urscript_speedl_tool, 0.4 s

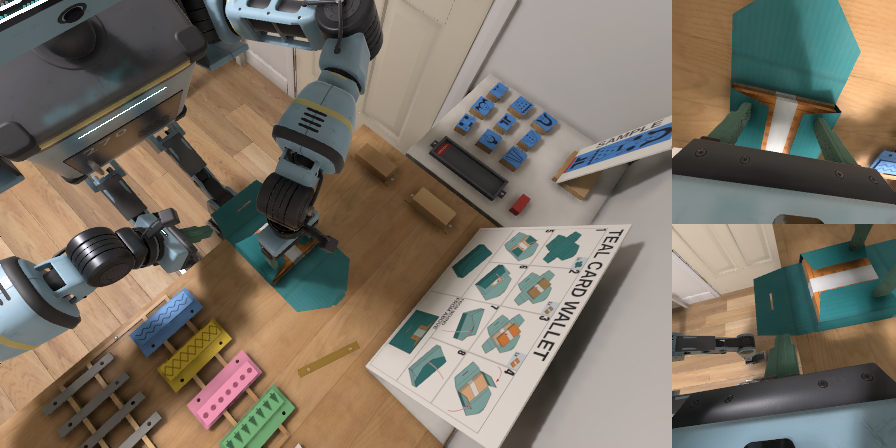R -220 680 280, 49 71 51, 73 -1 -68, 0. L -42 687 254, 0 100 -1, -69 -1 -73, 88. Base. Camera 1510, 7 91 41, 100 -8 0

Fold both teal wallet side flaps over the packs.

speedl(in_tool([-0.036, -0.042, 0.017, 0.06, 0.00, -0.07]), a=5) # right
rq_move(254) # right
speedl(in_tool([0.000, -0.006, 0.001, 0.00, 0.00, 0.00]), a=5) # left
rq_move(26) # left
set_base([0.000, 0.000, 0.000])
